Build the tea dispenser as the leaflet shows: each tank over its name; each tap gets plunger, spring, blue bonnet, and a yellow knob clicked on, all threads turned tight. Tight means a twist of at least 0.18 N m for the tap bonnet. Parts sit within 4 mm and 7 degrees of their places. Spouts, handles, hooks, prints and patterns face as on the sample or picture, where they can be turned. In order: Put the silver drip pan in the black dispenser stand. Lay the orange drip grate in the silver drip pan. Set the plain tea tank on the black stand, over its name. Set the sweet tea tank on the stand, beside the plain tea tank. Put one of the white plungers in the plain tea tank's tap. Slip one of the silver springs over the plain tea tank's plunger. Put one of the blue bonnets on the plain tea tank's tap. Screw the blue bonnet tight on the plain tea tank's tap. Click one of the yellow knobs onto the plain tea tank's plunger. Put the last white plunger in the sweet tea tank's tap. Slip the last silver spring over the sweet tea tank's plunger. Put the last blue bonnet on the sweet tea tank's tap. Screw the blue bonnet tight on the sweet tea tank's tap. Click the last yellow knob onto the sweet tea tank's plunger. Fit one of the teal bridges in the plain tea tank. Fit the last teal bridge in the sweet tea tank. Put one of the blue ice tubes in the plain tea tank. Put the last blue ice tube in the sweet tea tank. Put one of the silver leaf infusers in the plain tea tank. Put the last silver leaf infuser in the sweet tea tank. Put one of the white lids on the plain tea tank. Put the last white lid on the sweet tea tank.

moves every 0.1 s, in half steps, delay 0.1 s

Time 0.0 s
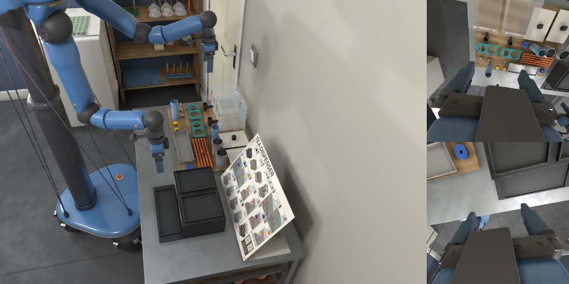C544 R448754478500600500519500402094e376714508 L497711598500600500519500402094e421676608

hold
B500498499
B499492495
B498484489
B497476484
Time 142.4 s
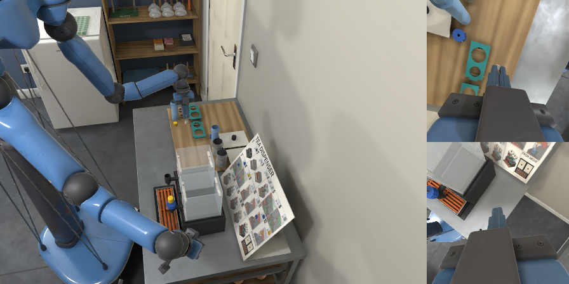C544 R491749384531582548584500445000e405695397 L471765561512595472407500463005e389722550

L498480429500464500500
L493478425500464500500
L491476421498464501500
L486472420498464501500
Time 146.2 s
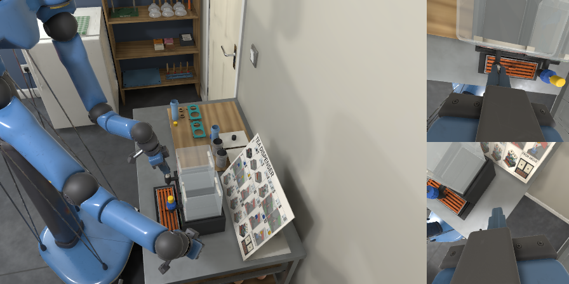C544 R491749384531582548584500445000e405695397 L458753463530595505520499402005e386720515

L500518500
L500510500
hold
hold
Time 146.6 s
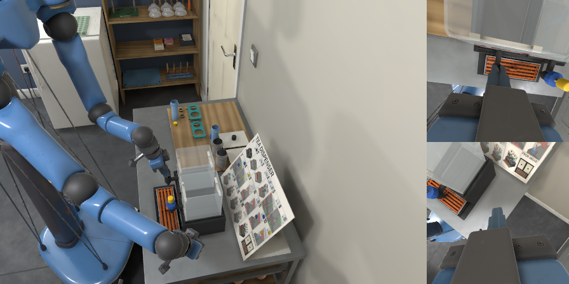C544 R491749384531582548584500445000e405695397 L458756463531595505520499402005e385720515

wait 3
L498498501
hold
hold
L500500500500500500513
hold
hold
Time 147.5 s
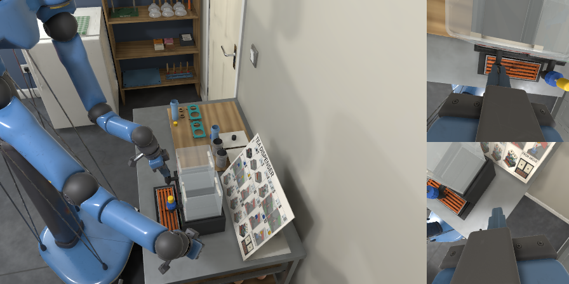C544 R491749384531582548584500445000e405695397 L458756463530595505520499402009e385720515

hold
L500496500
L497480499
L496464497
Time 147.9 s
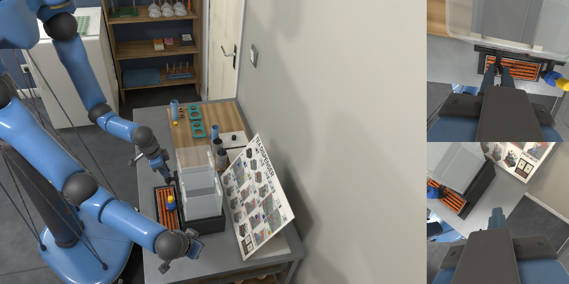C544 R491749384531582548584500445000e405695397 L457754463530595505520499402018e385720515

L496460502
L494462514500500500510
L490474543
L490490573
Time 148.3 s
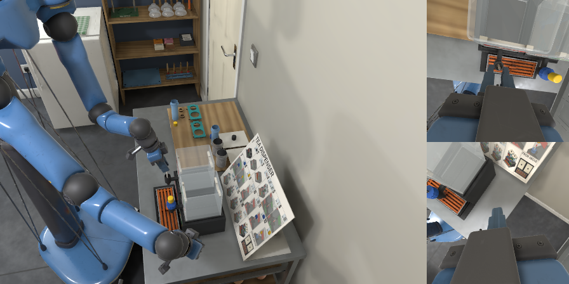C544 R491749383531582548584500445000e405695397 L456746467531595505519499402018e385720516

L488498596
L486500606502498499500
L486500606
L486500606
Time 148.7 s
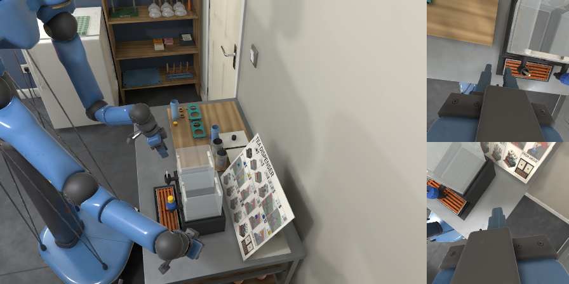C544 R491749384531582548584500445000e405695397 L453746489531595505520499402028e376725528

L486502606502500499500
L486502606
L485502607
L482504606
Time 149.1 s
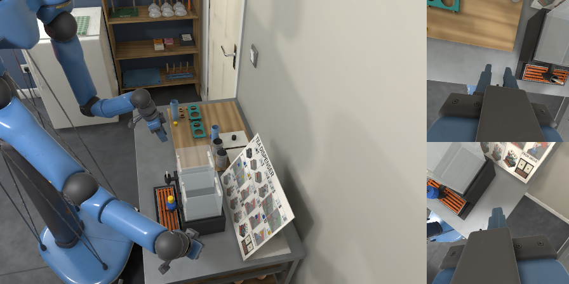C544 R491749383531582548584500445000e405695397 L450747513531595505520499402028e366727537

L481508604
L481512604501500502500
L478514603500500504500
L477516604500498504500
